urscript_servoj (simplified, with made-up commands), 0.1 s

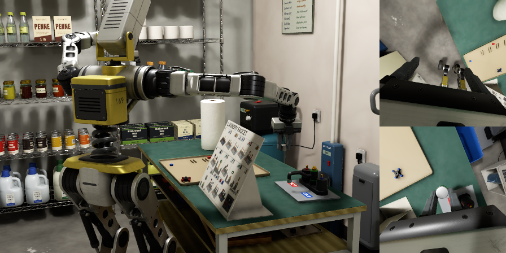R joints 81 88 -96 80 -76 63 -43, 401 -551 146, 24 14 -96, 50 -87 0, 27. L joints 126 37 -115 71 -63 98 -149, 511 264 410, 0 0 -100, 2 -100 0, 110. Torso joints 388. Base. Camera -1358 -988 581, 88 43 -19, 44 -90 -2
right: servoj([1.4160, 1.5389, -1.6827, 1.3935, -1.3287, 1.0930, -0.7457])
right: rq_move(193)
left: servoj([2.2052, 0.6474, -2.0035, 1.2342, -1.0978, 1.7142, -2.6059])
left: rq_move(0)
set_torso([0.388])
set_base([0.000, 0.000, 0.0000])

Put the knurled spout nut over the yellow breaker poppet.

right: servoj([1.3934, 1.5849, -1.6686, 1.2779, -1.2589, 1.1280, -0.9195])
right: rq_move(255)
set_base([0.000, 0.000, -0.0002])
